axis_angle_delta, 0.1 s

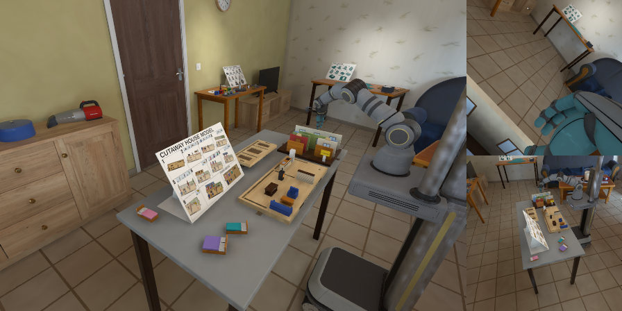R 483 -390 120, 0 0 -100, 0 -100 0, 24, tips 13 21 105, 20 58 105, 5 58 106. Base. Camera 112 1105 637, 51 -73 -46, -81 -58 2

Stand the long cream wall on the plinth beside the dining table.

position: 0.0 0.0 -0.7; gripper: 2.4; thumb: 0.0 0.0 0.0; index: 0.0 0.0 0.0; middle: 0.0 0.0 0.0
base: 0.0 0.0 0.0
